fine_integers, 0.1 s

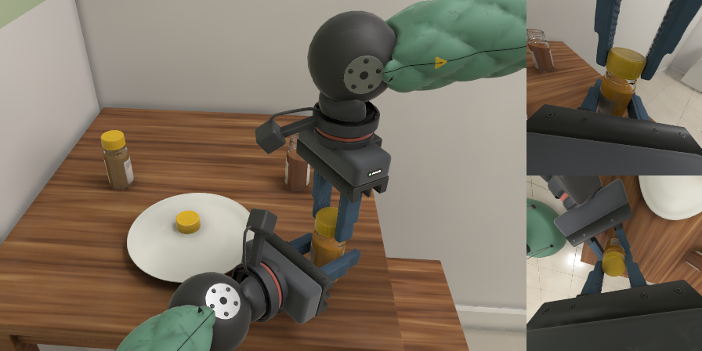R 740 -274 885, -1 1 -100, 98 -21 -1, 38. L 740 -291 824, 0 -99 -17, -100 0 -1, 41. Camera 472 75 1266, 61 -53 -59, -65 -76 1
73981,-27420,88499,-24402,-19656,5,3777,74047,-29100,82421,13303,-13371,11315,4123

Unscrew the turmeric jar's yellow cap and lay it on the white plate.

74060,-27494,88602,-19072,-24951,-15,2797,74060,-29063,82450,13369,-13379,11213,119
